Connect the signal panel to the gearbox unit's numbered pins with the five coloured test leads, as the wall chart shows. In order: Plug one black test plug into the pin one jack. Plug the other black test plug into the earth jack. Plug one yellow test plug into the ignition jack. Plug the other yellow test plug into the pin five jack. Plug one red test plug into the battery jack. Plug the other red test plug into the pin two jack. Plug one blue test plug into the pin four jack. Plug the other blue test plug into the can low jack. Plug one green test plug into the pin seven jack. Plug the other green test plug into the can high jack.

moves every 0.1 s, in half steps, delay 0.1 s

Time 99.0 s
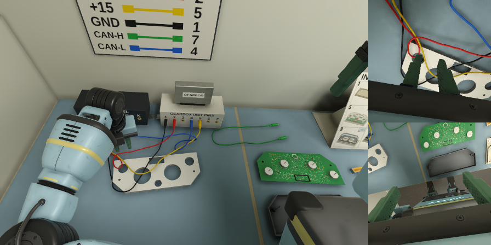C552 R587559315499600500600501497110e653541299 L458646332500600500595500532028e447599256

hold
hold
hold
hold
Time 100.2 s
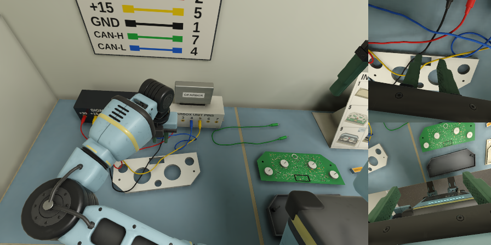C552 R586559315499600500600501497110e653541299 L491646341500600500600500495028e453597275

L630500536500540497500
L628500534499540498500
L627500535500540500500e572492588
L628500537502540499500e580488582
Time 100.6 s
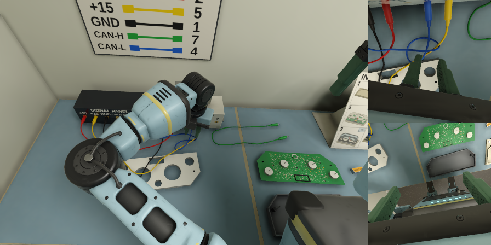C552 R586559315499600500600501497110e653541299 L518646349500600500594500466028e464595294

L627500535502540499500
L627498535500542500500
L627504535500542500500
L628500537502540499500e610498559
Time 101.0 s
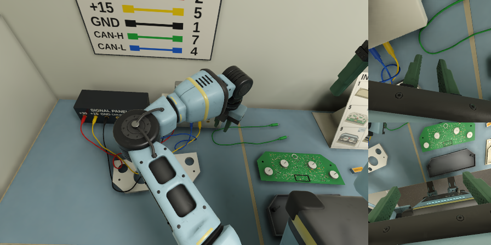C552 R586559315499600500600501497110e653541299 L545646357500600499579500439028e483593312

L627500535502540499500e615494550
L627498535502540499500e620494540
L627500535502540499500
L627502535500540500500
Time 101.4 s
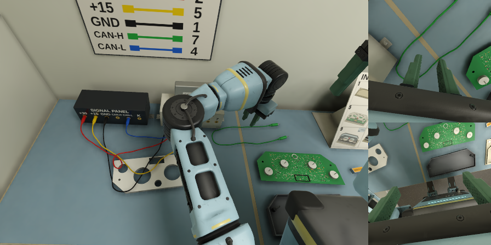C552 R586559315499600500600501497110e653541299 L573646365500600500558500418028e508593323

L623500533500538500500
L617500533503538500500
L599500529503532500500
L580500524502526499500
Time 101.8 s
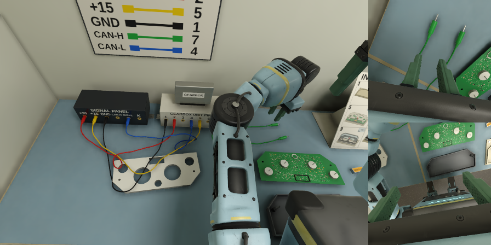C552 R586559315499600500600501497110e653541299 L596646372500600499535499406028e538594326

L546500517502516499500
L516502508
hold
hold
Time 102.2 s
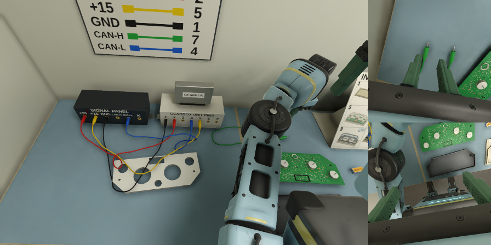C552 R587559315499600500600501497110e653541299 L611646376500600500519500402028e555595322

hold
hold
L490532503
L480566503500502500500e475528510
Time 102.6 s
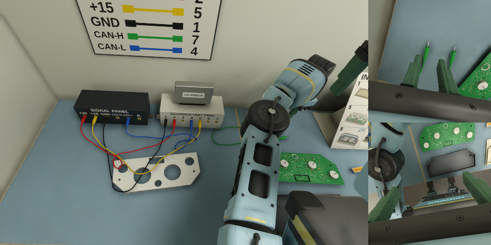C552 R586559315499600500600501497110e653541299 L610646376500600500519500402028e555595322

L478586504
L484584502500502500500
L493564501
L497538500
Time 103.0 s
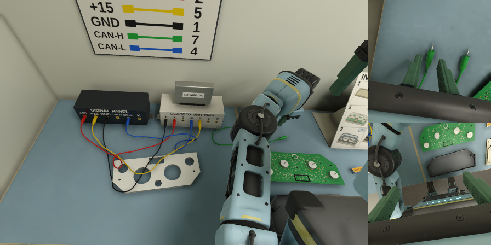C552 R586559315499600500600501497110e653541299 L606662376500600500518500402028e550603324

L500516500
hold
hold
hold
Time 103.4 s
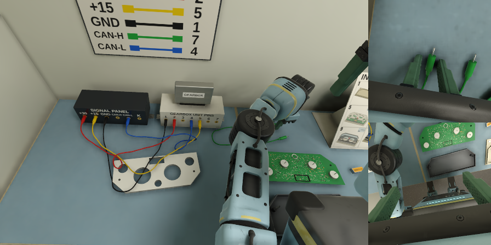C552 R586559314499600500600501497110e653541299 L606666376500600500518500402028e550605324

L500506500500500500473
hold
hold
hold
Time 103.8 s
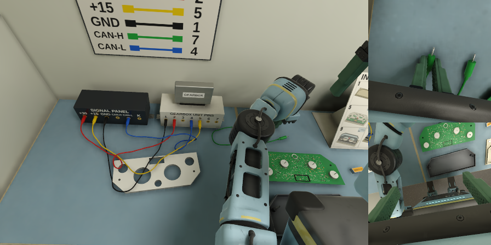C552 R586559314499600500600501497110e653541299 L606666376500600500518500402011e550605324

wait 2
L498490501
L498460501
L494428499500496500500
L488412494500492500500e475446504
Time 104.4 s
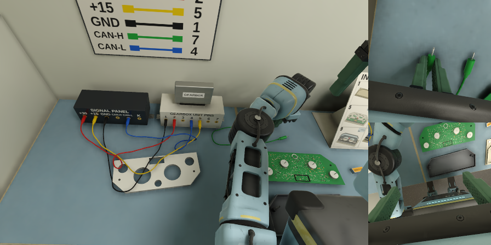C552 R586559315499600500600501497110e653541299 L606663377500600500518500402010e550604324

L467422488499480498500
L440444478499464498500
L414470471497450500500
L398488463498438501500
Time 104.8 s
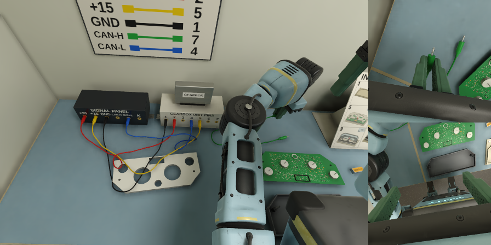C552 R587559315499600500600501497110e654541299 L599647374500600501533500405010e538594326

L390496460498432501500e370490490
L385500458497430500500e374494482
L384500459497430500500e378494471
L383502457497428500500
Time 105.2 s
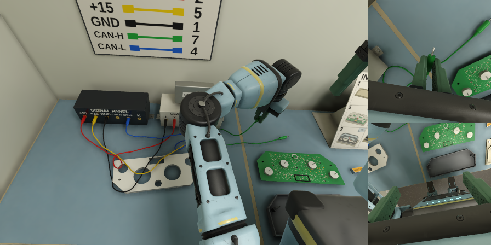C552 R586559315499600500600501497110e653541299 L576645365500600501573500431010e511592324

L388500461500432500500
L400506464498440501500
L415508475498448501500
L426520487498454501500e440504463
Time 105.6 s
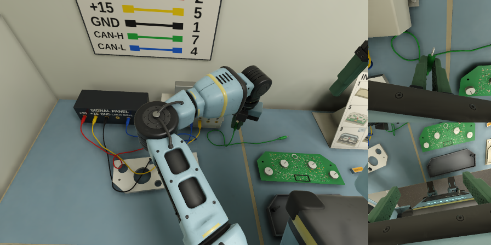C552 R586559315499600500600501497110e654541299 L556646357500600501595500469010e488593315

L447532501500466500500
L475542520500484500500
L493538523
hold
